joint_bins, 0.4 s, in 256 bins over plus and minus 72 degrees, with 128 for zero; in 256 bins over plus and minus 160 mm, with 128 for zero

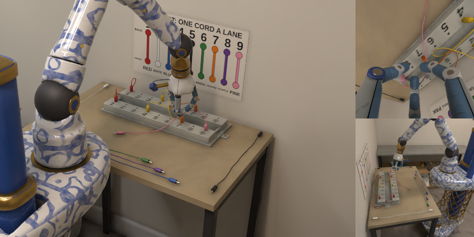R joints -3 31 -29 114 43 33 -69, 515 -131 113, 24 5 -97, 94 22 25, 22, tips 0 -20 146, 17 10 146, -16 9 147. Torso joints 528. Base. Camera -867 -802 940, 78 39 -49, 47 -88 5

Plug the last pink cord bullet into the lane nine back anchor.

88 136 102 129 120 146 203 37 128 129 128 128 128 128 128 129 128 128 128 128 128
